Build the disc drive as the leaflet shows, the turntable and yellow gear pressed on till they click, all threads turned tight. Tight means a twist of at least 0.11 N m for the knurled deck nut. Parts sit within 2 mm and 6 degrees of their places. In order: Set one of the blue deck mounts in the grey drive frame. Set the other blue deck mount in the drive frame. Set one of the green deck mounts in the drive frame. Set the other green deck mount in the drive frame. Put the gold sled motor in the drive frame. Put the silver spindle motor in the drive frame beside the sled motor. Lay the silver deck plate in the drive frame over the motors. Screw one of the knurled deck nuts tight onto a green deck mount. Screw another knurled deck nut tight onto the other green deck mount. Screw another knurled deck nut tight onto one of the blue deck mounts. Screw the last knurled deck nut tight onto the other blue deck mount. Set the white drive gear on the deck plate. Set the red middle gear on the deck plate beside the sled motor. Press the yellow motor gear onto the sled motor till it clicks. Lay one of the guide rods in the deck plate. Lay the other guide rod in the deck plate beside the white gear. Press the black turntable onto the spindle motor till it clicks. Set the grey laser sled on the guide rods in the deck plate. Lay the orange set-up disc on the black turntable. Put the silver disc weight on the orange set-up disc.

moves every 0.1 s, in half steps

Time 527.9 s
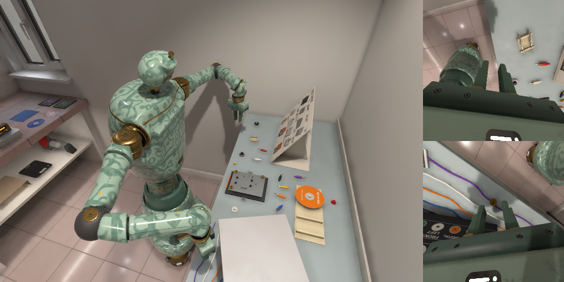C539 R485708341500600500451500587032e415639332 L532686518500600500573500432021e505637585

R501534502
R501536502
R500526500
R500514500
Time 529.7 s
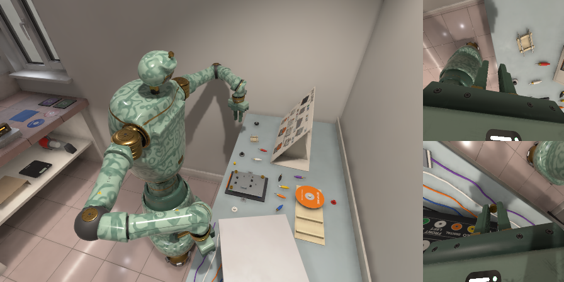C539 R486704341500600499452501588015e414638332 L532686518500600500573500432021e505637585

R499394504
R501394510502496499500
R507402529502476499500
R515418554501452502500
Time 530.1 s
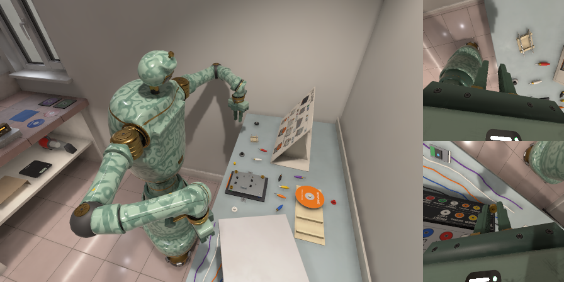C539 R486682344501600500446501584015e414634332 L532686518500600500573500432021e505637585

R523448579499438503500e546476500
R530476595500434500500
R536494600500434500500
R542500598502434499500
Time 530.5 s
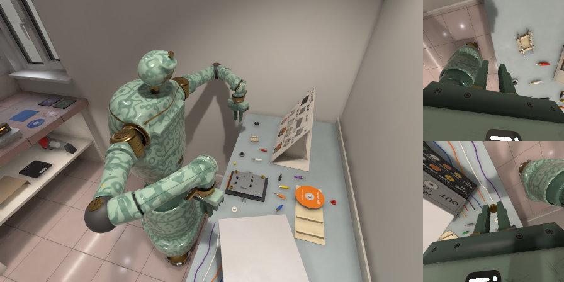C539 R493675362500600499414501551015e427630333 L532686518500600500573500432021e505637585

R552500592502432499500
R561498588502432499500
R573498580502434499500
R582500573502434499500
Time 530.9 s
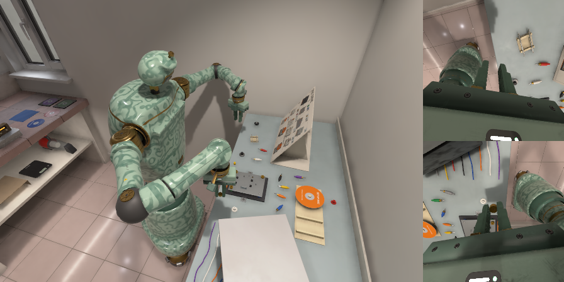C539 R506675381500600500400500503015e447628339 L532686518500600500573500432021e505637585

R588500565500434500500
R592500559499434498500
R595498554501434497500
R595500549501434497500
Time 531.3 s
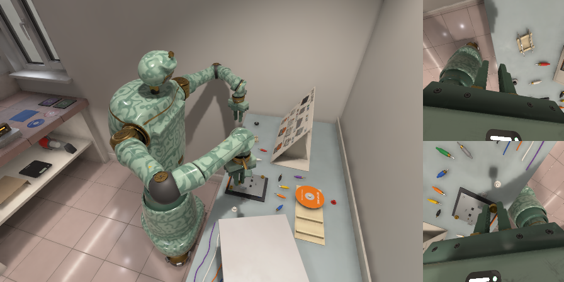C539 R525675394499600499410499456015e467624351 L532686518500600500573500432021e505637585

R595506548501434497500
R592516546501436497500
R577546537501448497500
R554576525501464496500
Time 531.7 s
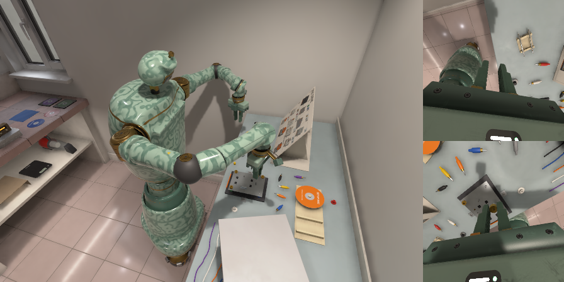C539 R543680404499600499439499421015e481625367 L532686518500600500573500432021e505637585

R529590512501482496500
R511588503499494498500
R503576497
R499558498
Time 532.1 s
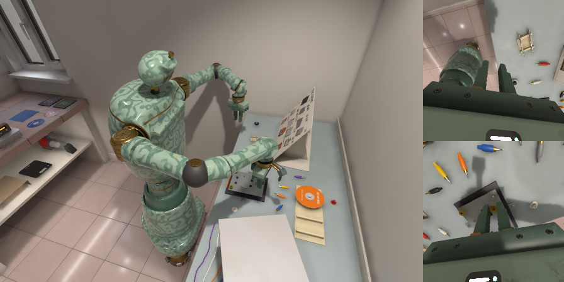C539 R547697406500600499446499416015e484635371 L532686518500600500573500432021e505637585

R499532498
hold
hold
R498498501
R498500501
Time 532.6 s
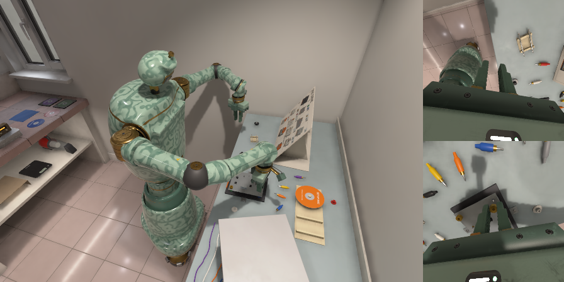C539 R547702405500600499446499416015e484637371 L532686518500600500573500432021e505637585

R498506501
R498512501
R501514502
R500514500
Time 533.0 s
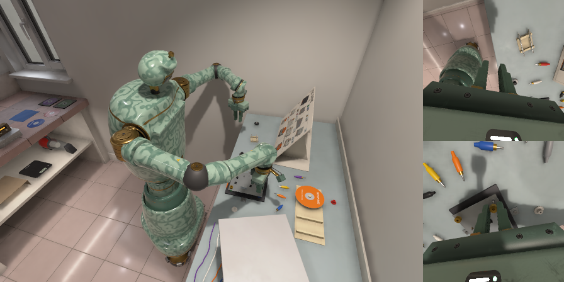C539 R547704406500600499446499416015e484639371 L532686518500600500573500432021e505637585

R498516501
R498516501
R500514500502500499500
R500510500
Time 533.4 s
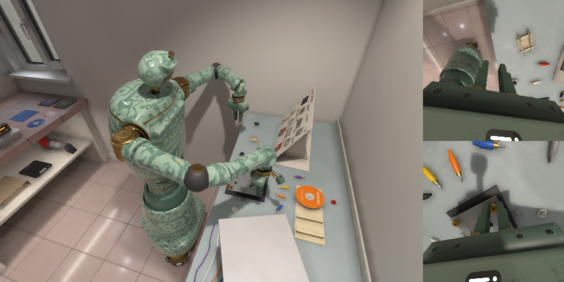C539 R547707406500600500446500416015e484641371 L532686518500600500573500432021e505637585

R499506498
R498504501
R498504501
R498504501
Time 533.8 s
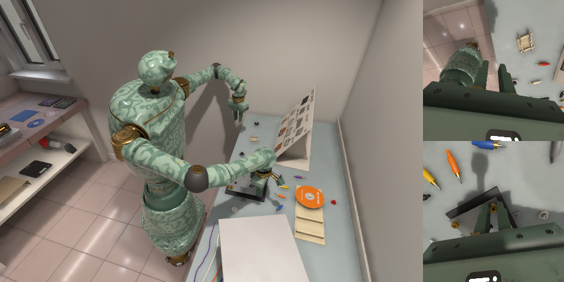C539 R547709406500600500446500416015e484642371 L532686518500600500573500432021e505637585

hold
hold
R498502501500542500500
R498502501500586500500
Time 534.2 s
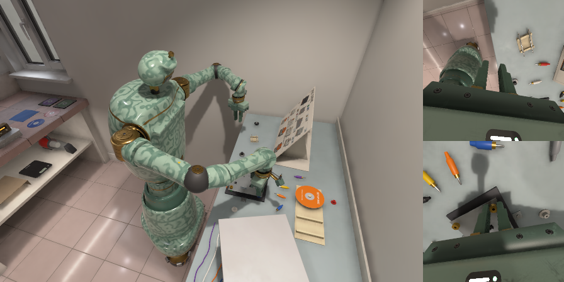C539 R547709406501600500437500422015e484642371 L532686518500600500573500432021e505637585

R498502501500604500500
R498500501501604502500
R498500501501606502500
R498500501500606500500
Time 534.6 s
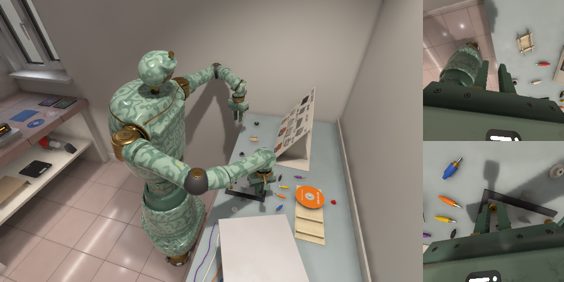C539 R547709405500600500401500487015e483645371 L532686518500600500573500432021e505637585

R498500501500606500500
R500500500500604500500
R500500500500604500500
R500500500500604500500
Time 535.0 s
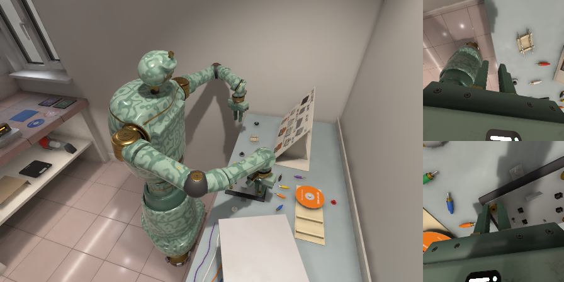C539 R547709406501600500420501560015e483648371 L532686518500600500573500432021e505637585

R500500500500604500500
R500500500500598500500
R500500500500562500500
R500500500502524499500
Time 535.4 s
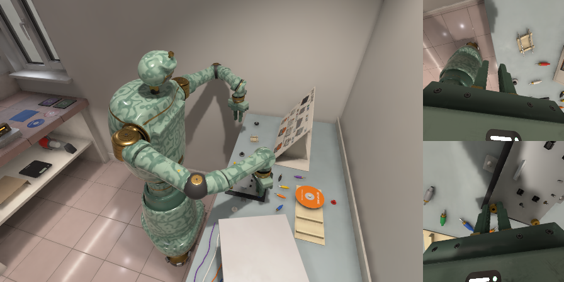C539 R547709406501600499472501596015e483651372 L532686518500600500573500432021e505637585

hold
hold
R500500500500452500510
R500500500500406500508
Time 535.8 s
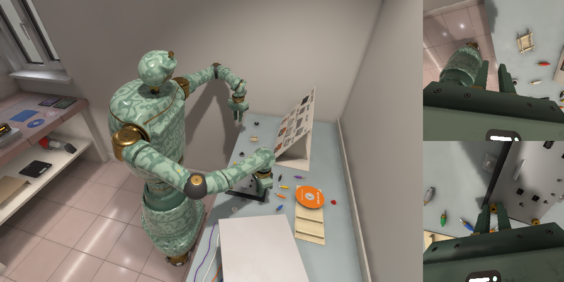C539 R547709406501600500462501593017e483651372 L532686518500600500573500432021e505637585

R500500500500388500500
R500498500500388500500
R498498501500386500500
R498498501500386500500
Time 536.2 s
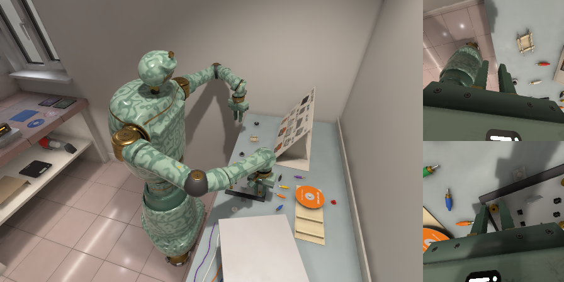C539 R547709406500600500406500535023e483647371 L532686518500600500573500432021e505637585

R500498500500386500500
R500498500500386500500
R498498501500386500500
R498498501502388499500
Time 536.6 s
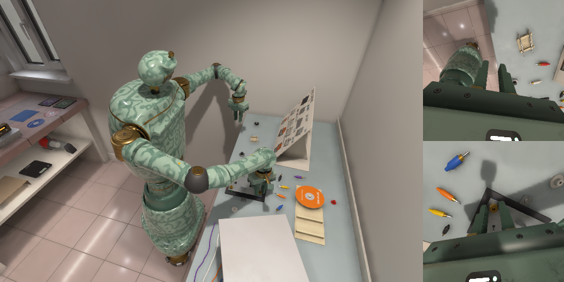C539 R547709406500600499411500453023e484643371 L532686518500600500573500432021e505637585

R500498500502388499500
R499498498499386498500
R498500501499386498500
R498498501500386500500
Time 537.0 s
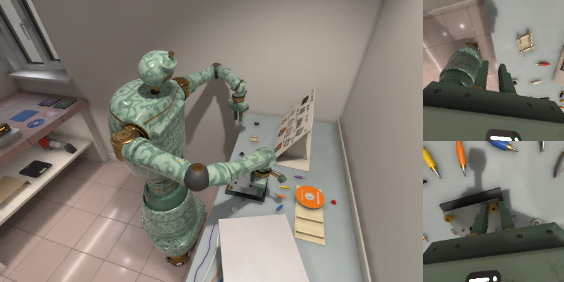C539 R547709406501600500475500403023e484640371 L532686518500600500573500432021e505637585

R500498500500386500500
R499498498500388500500
R500498500500388500500
R498500501500386500500
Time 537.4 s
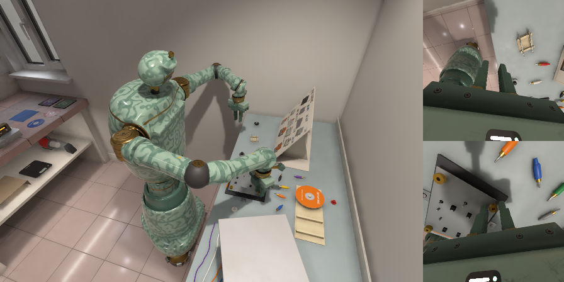C539 R547709406500600499554499416023e485637372 L532686518500600500573500432021e505637585

R500498500500386500500
R498498501500386500500
R498498501500386500500
R500498500502386499500
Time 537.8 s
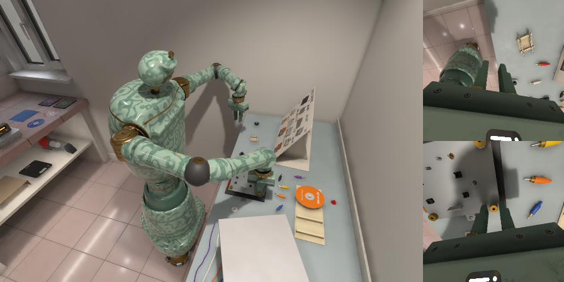C539 R547709406501600499599499484023e485634372 L532686518500600500573500432021e505637585

R500498500500386500500
R500500500500386500500
R498500501500388500500
R498498501500402500486
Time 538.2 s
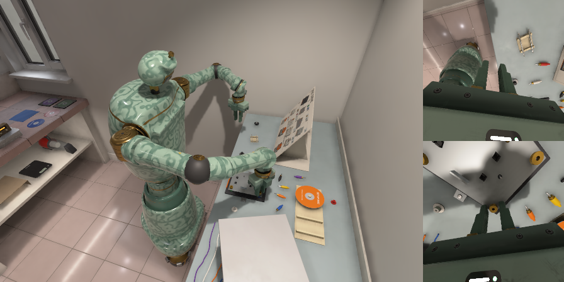C539 R547709406501600499578500562023e485633373 L532686518500600500573500432021e505637585

R498498501500478500500
R500498500500562500500
R500498500500606500500
R500498500500614500500
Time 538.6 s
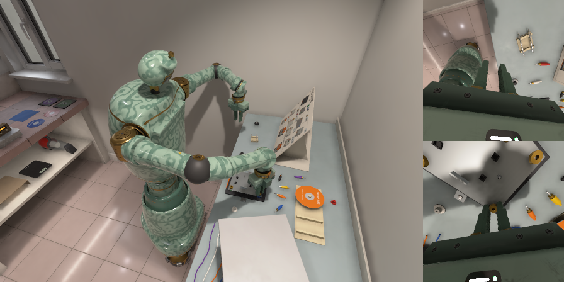C539 R547709406500600499590500543014e485633373 L532686518500600500573500432021e505637585

R500498500500614500500e496516495
R500498500500614500500
R500498500500614500500
R498500501500614500500
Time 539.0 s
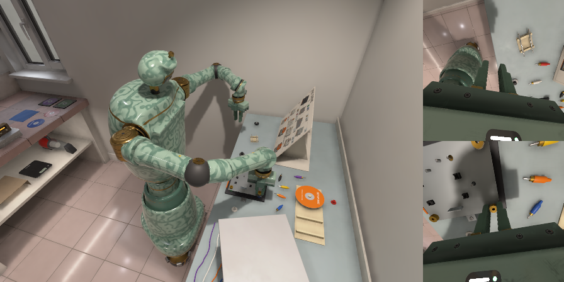C539 R547709406500600499592500462014e485636372 L532686518500600500573500432021e505637585

R498500501500614500500 L498500501
R498500501500614500500
R498500501500614500500
R498500501500614500500
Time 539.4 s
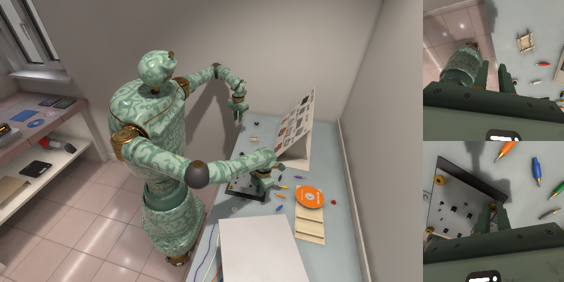C539 R547709406500600500534500406014e485638372 L532686518500600500573500432021e505637585

R498500501500614500500
R498500501500614500500
R498500501500614500500
R498500501500612500500
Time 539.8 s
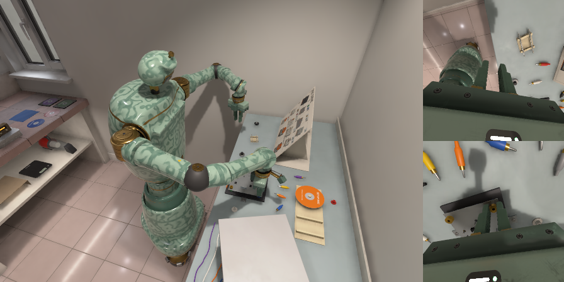C539 R547709406501600500453500412014e484640371 L532686518500600500573500432021e505637585

R498500501500612500500
R498500501500614500500
R498500501500614500500
R498500501501614502500
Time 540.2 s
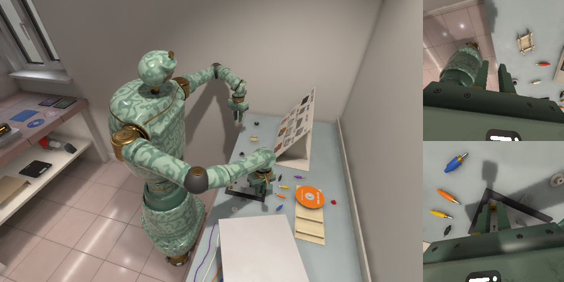C539 R547709406501600499403501476014e484643371 L532686518500600500573500432021e505637585

R500500500503614501500
R500500500500614500500e496526501
R500500500500614500500
R500500500500614500500
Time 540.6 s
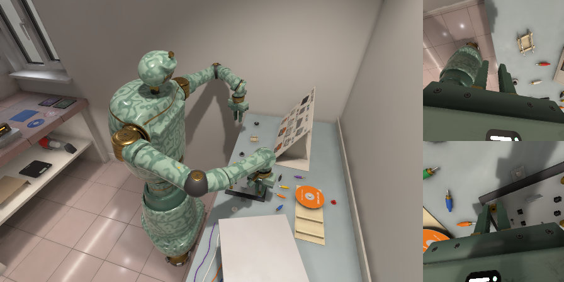C539 R547709406500600499417501556014e483648371 L532686518500600500573500432021e505637585

R500500500500612500492
R500500500500606500500
R500500500500568500500
hold
